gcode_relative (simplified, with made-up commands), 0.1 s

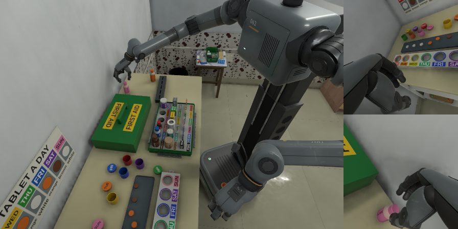R 645 -491 116, 0 1 -100, 100 -7 0, 39, tips 17 19 124, 26 75 125, 6 75 124, -13 40 66. L 470 405 194, 0 0 -100, -95 -30 0, 29, tips 17 -24 124, 26 -70 125, 6 -69 125, -13 -40 66. Base. Camera 671 551 833, -21 -65 -73, -94 33 -2

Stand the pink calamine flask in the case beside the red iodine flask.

T1 G91 G1 X0.6 Y-0.3 Z-1.7 A0.0 B-0.1 C0.3 S39.4
